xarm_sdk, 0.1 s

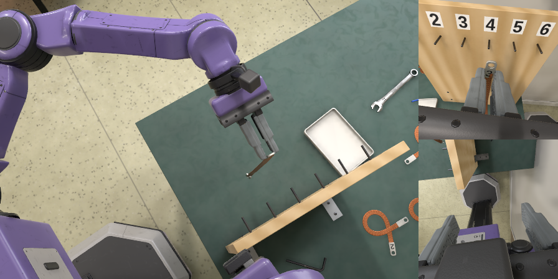R 392 -162 550, 0 0 -100, 0 -100 0, 94. L 553 9 374, -5 -90 -43, -99 11 -10, 13. Camera 377 -80 1094, 14 21 -97, 82 -58 -1
right.set_servo_cartesian([392.1, -161.5, 550.1, 180.0, -0.1, 0.0])
right.set_gripper_position(850)
left.set_servo_cartesian([553.2, 8.5, 374.5, -166.4, -63.6, -108.5])
left.set_gripper_position(117)

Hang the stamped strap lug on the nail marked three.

right.set_servo_cartesian([391.9, -161.7, 550.2, 180.0, 0.0, 0.0])
left.set_servo_cartesian([553.4, 4.1, 401.0, -178.6, -69.0, -96.4])
left.set_gripper_position(0)
